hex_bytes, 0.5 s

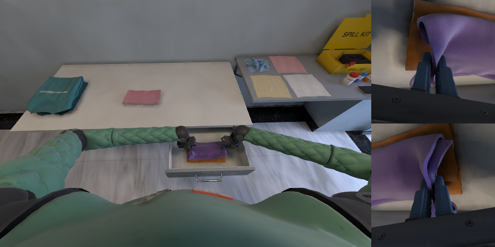R 253 845 366, -28 96 0, 96 28 -2, 7. L 31 846 360, 28 96 0, 96 -27 1, 8. Base. Head 0 56. Camera 1581, 0 83 55, 100 0 0

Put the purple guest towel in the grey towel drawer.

80480C847800800800F697FA7EA845800800800F49800800800800800
